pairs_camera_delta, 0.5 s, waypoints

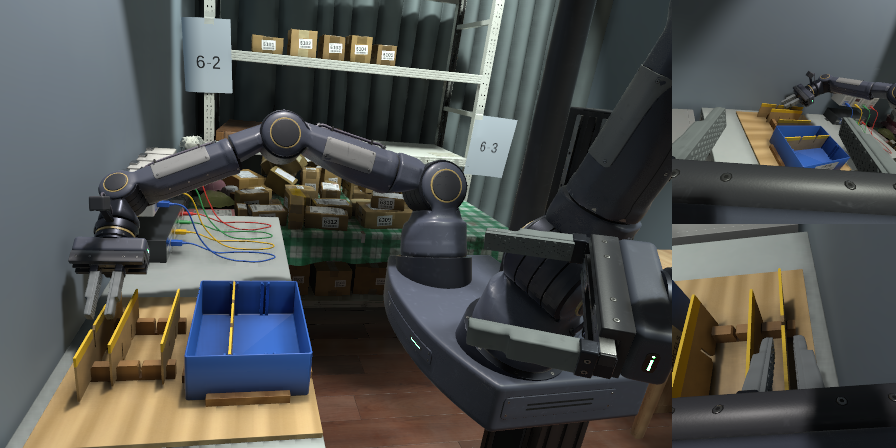R -368 134 714, 8 84 -54, -98 -3 -19, 18. L 131 48 385, -93 -13 35, 36 -55 76, 110. Base. Camera 1276, 9 -94 -32

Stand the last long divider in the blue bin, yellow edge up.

R: position x=+0 y=+11 z=+4 grip=-18 | L: position x=+0 y=+0 z=+0 rotation rx=-0.1 ry=+0.0 rz=+0.1 | base forward=+0 left=+0 turn_left=+0.0
